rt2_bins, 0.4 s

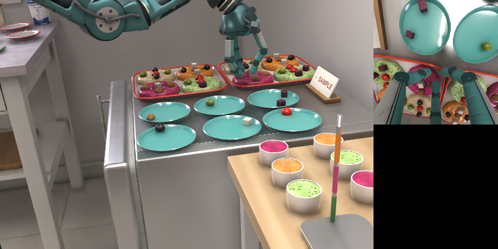R 602 301 912, 9 2 -100, -99 13 -9, 24, tips 0 -20 152, 18 10 152, -18 10 152. Base. Camera 601 -752 1235, -14 90 -41, 99 11 -8

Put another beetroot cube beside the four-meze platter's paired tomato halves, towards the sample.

0 185 96 124 128 117 176 213 128 128 128 128 128 128 128 128 128 128 128 128
